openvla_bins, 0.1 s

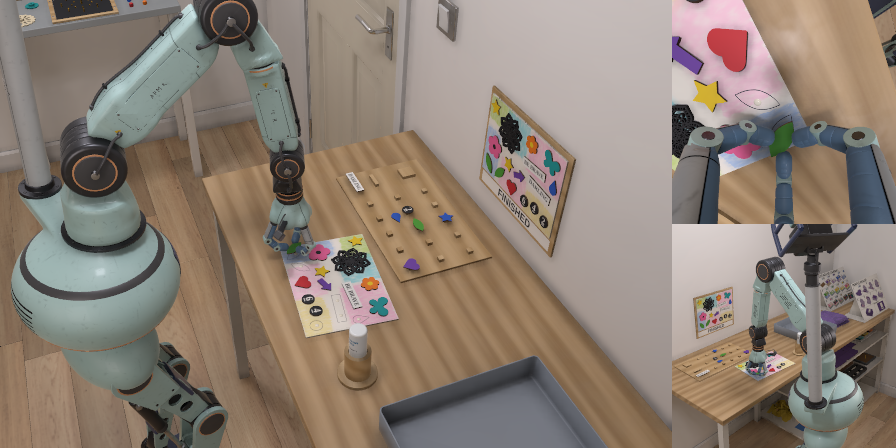R -98 55 1705, 1 76 65, -73 -44 53, 21, tips 0 -20 133, 16 9 132, -15 9 132. Base. Camera 1968, -1 -76 -65

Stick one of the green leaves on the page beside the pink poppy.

128 129 129 128 128 128 11 128 128 128 128 128 128 128 128 128 128 128 128
